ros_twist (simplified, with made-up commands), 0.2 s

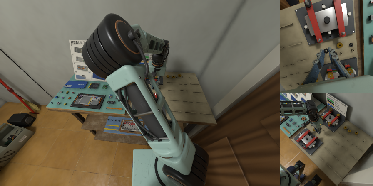R 489 34 67, 1 0 -100, 10 100 0, 18. Base. Head 0 49. Camera -2 135 560, 66 0 -75, 0 -100 0

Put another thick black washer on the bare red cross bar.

twist: {linear: {x: -0.160, y: 0.098, z: 0.100}, angular: {x: 0.00, y: 0.00, z: 0.00}}
gripper: {position: 0.010}
cmd_vel: {linear: {x: 0.000, y: 0.000}, angular: {z: 0.00}}
head: {pan: 0.00, tilt: 0.00}
